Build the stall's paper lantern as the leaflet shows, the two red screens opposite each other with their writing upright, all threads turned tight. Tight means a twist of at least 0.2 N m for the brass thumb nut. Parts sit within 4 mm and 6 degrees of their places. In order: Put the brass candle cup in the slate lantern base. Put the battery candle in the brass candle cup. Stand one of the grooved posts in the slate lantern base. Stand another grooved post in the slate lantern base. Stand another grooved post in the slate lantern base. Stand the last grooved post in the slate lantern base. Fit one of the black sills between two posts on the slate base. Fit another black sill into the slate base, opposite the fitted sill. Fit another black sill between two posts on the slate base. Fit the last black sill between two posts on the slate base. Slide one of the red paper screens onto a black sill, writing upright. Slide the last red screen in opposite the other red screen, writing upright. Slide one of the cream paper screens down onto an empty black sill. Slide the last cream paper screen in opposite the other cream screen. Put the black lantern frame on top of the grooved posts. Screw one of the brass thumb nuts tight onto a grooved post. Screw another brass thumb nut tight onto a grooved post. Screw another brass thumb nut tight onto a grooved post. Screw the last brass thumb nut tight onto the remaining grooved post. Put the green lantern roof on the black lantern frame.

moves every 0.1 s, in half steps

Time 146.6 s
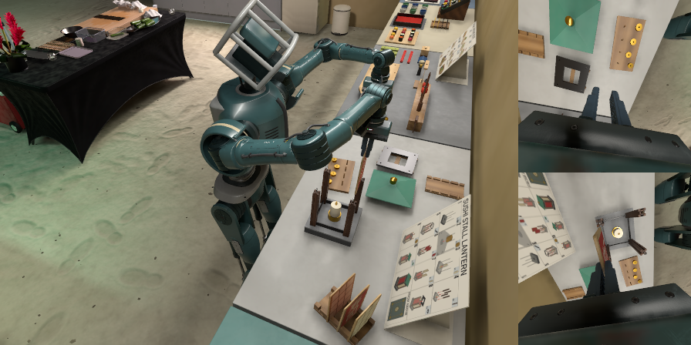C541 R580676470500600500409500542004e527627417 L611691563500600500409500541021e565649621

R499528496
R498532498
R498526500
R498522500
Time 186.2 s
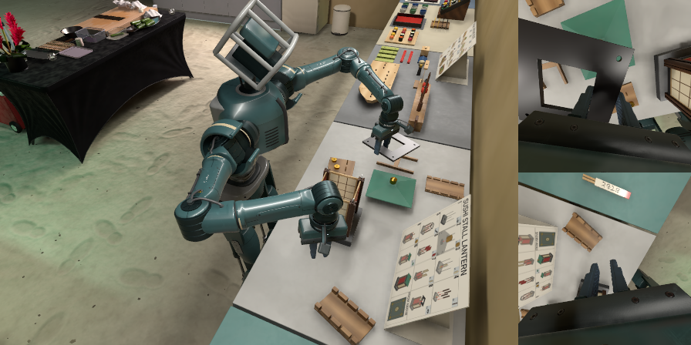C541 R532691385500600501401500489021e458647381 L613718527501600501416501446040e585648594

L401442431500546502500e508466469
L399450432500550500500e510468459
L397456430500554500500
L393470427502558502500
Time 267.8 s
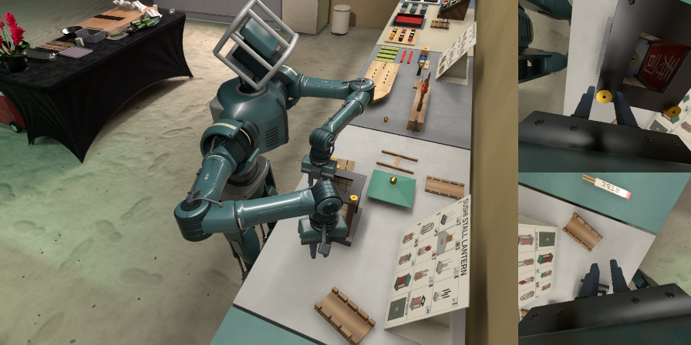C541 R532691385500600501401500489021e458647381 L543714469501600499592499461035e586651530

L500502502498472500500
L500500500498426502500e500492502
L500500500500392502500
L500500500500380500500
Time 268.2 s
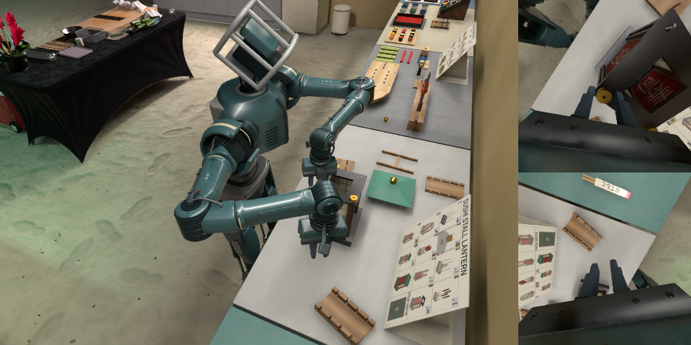C541 R532691385500600501401500489021e458647381 L543714469500600499599500516035e586650531

L500500500500380500500
L500500500498380500500e500488502
L500500500498378502500
L500500500498378500500
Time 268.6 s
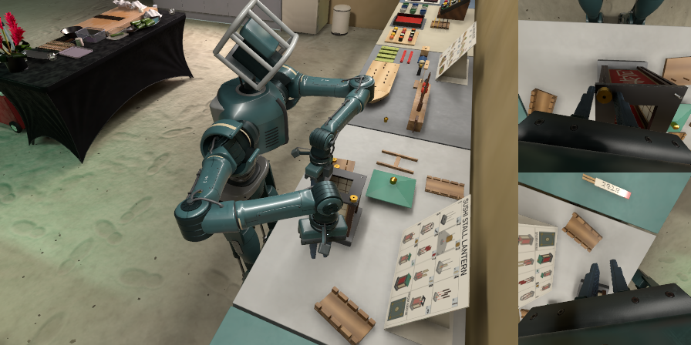C541 R532691385500600501401500489021e458647381 L543714469500600498549501587035e586649531

L500500500500380500500
L500500500500380502500
L500500500498378502500e500490502
L500500500498378500500
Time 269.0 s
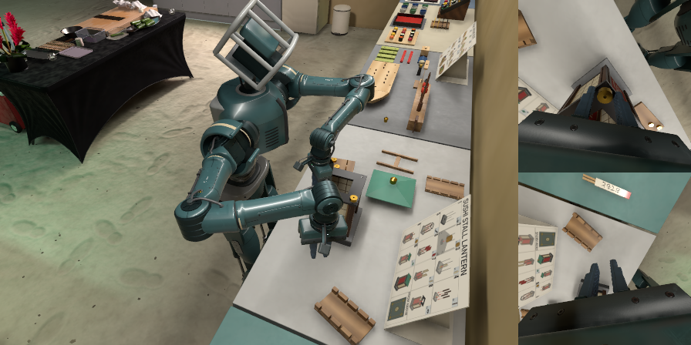C541 R532691385500600501401500489021e458647381 L543714469500600498464502593035e585648531

L500500500500380500500
L500500500500380502500e498490500
L500500500498380502500
L500500500498378500500
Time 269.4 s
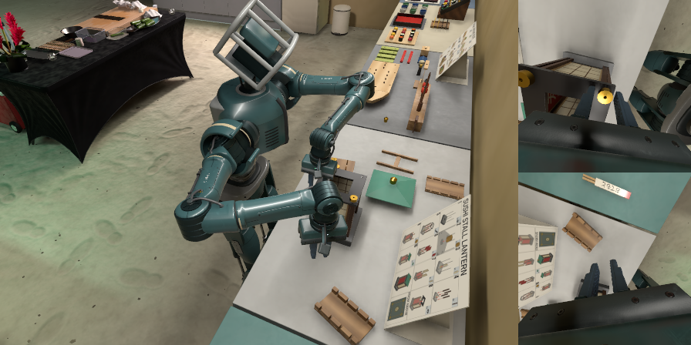C541 R532691385500600501401500489021e458647381 L543714469500600498405501531035e585646530

L500500502500378500500
L500500500500378502500e496484499
L500500500498380502500
L500500500498380500500
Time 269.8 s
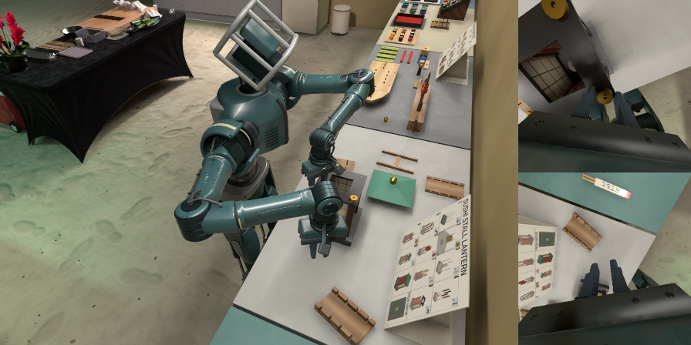C541 R532691385500600501401500489021e458647381 L543714469500600498416499446035e584643530

L500500500500380500500
L500500500500378502500
L500500500498378502500e496486499
L500500500498380500500
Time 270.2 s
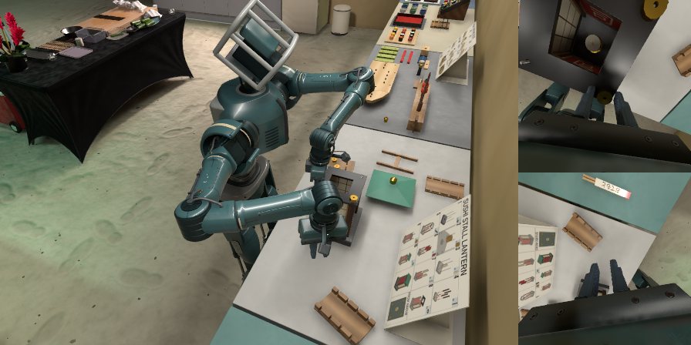C541 R532691385500600501401500489021e458647381 L543714469500600498478499403035e584641530

L500500500498380500500
L500500500498378502500e494482499
L500500500500406502465
L500500500500452500500
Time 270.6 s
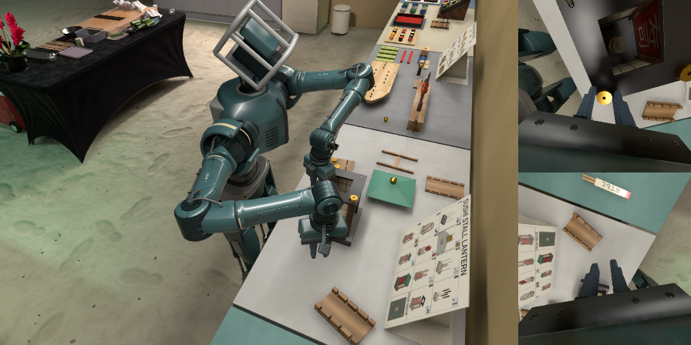C541 R532691385500600501401500489021e458647381 L543714469500600499559499419026e583637530

hold
hold
hold
hold
L500500500500526500500
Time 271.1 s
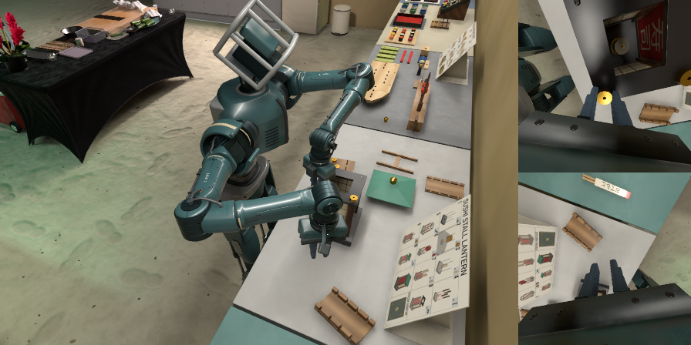C541 R532691385500600501401500489021e458647381 L543714469501600499560499420024e582637530

L500500500500574500500
L500500500500608500500e504510503
L500500500502618498500
L500500500502620498500
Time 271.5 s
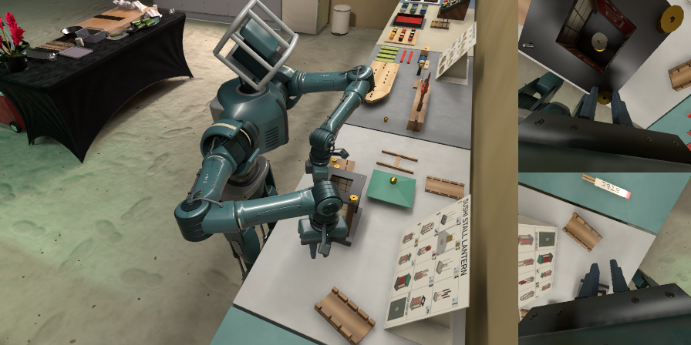C541 R532691385500600501401500489021e458647381 L543714469501600498486498401024e583639530

L500500500502620500500
L500500502502620500500e504514501
L500500502502620498500
L500500502502620498500
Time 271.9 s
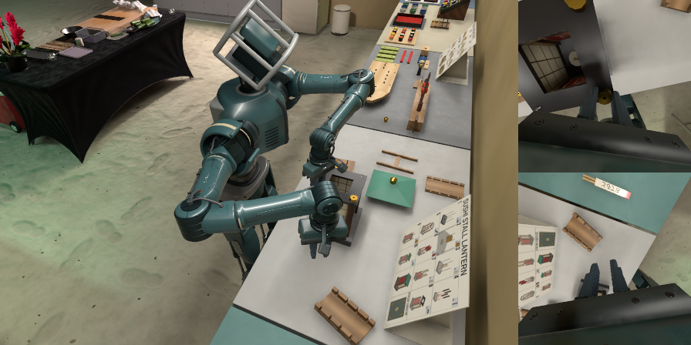C541 R532691385500600501401500489021e458647381 L543714468500600498421499438024e584643530

L500500502502620498500e500508498
L502500502502620498500
L502500502503620496500
L502500502503620496500e500506498
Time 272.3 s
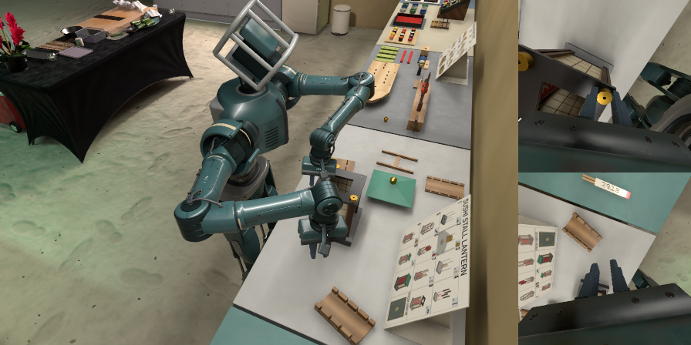C541 R532691385500600501401500489021e458647381 L543714468500600498405500531024e585646531

L502500502503620496500
L502500502503622496500
L502500502500620498500e500502500
L502500502500622498500
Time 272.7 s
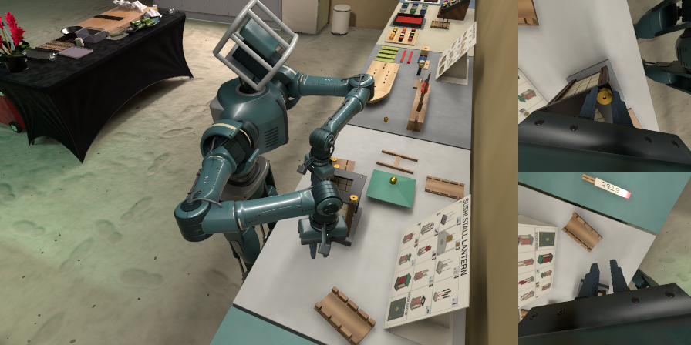C541 R532691385500600501401500489021e458647381 L543714469500600498462502592025e585647530

L502500500500624498500
L500500500502622498500
L500500500502622498500e500506498
L498500502500622500500
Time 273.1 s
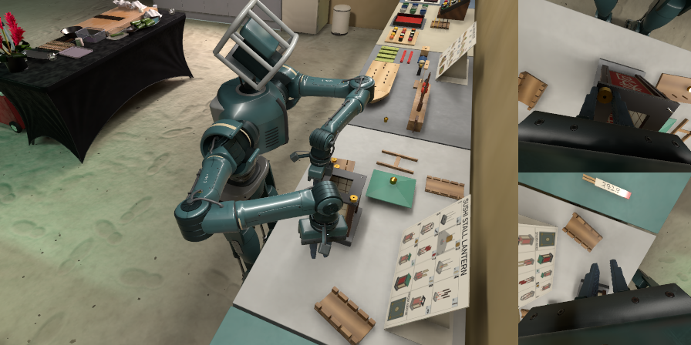C541 R532691385500600501401500489021e458647381 L543714469501600499547501588025e585649530

L500500502500622500500e502504502
L500500502502596500500
L502500500502550498500
L502500500
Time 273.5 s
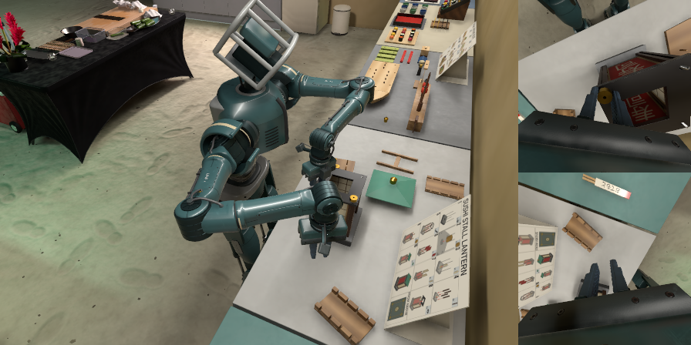C541 R532691385500600501401500489021e458647381 L543714469500600499586500551024e586650530

hold
hold
L502500500500514500500
L502500500500528500500
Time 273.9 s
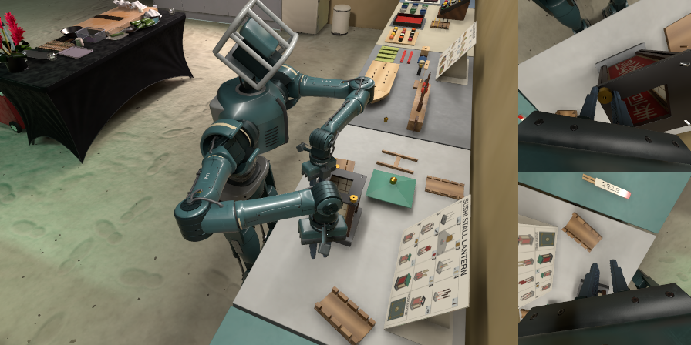C541 R532691385500600501401500489021e458647381 L543714469500600498589501546024e586650530

L502500502500540500500
L500500502500550498500
L502500502500554498500e498498498
L502500500502554500500
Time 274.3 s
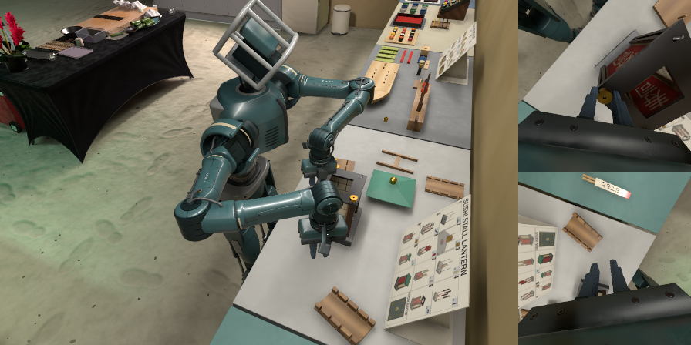C541 R532691385500600501401500489021e458647381 L543714469500600498599500513025e586651531

L502500500502544500500
L502500500500534498500
L502500500500520498500
L502500500500508500518
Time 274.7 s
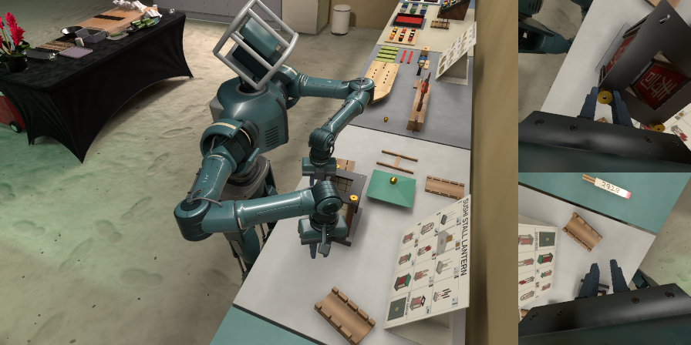C541 R532691385500600501401500489021e458647381 L543714469500600499600500494024e586651530

hold
hold
hold
L498496500
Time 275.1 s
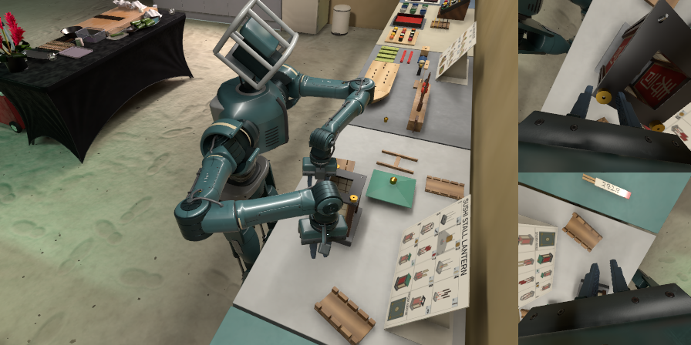C541 R532691385500600501401500489021e458647381 L543714469500600499600500493042e586651531

L498476500
L502454502
L509434508500490500500e501462516
L519426518500478500503e501452527
